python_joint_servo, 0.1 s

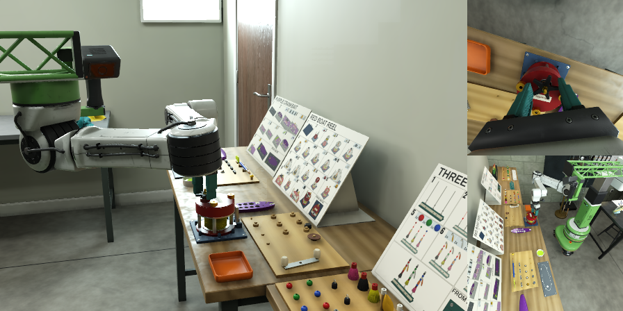R joints 50 94 -85 138 96 -90 68, 708 64 123, 0 0 -100, -34 94 0, 51. Torso joints 315. Base. Camera 373 -1069 564, 34 90 -27, 94 -35 -1
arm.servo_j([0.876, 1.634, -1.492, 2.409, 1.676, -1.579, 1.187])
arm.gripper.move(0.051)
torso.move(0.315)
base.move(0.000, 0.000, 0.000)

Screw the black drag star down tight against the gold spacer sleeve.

arm.servo_j([0.874, 1.633, -1.493, 2.405, 1.674, -1.580, 1.167])
arm.gripper.move(0.066)
